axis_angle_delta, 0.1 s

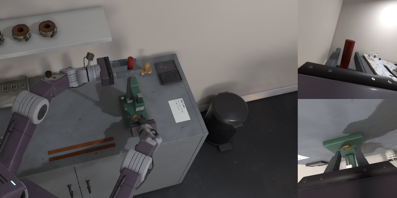R 673 -1 41, 56 53 -63, -69 72 -1, 42. L 709 52 368, 69 -72 0, -72 -68 11, 45. Camera -37 -303 1484, 49 18 -85, 48 -87 9

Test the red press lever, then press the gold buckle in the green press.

right position: -2.2 -2.6 1.2; rotation: 0.69 0.60 0.40 1.2
left position: 0.0 0.0 0.0
